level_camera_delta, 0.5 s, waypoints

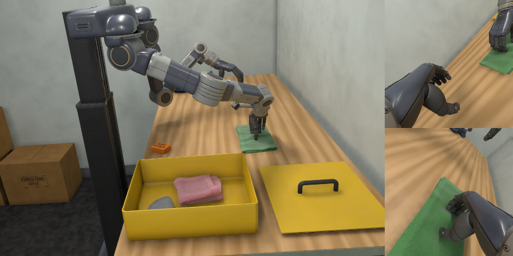R 219 620 1400, 0 100 1, 0 -1 100, 46, tips 15 17 124, 21 77 125, 4 77 125, -13 78 122, -28 80 110. L 160 479 1703, 24 97 -9, -90 26 34, 60, tips 15 -10 124, 21 -84 125, 4 -84 125, -12 -85 121, -28 -87 110. Base. Camera 639, -3 38 93, 100 8 0

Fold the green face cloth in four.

R500502499500500500482t501515497i500493499m500496499r500494500l500494500 L500500500t500500500i500501500m500500500r500500500l500501500 B500500500
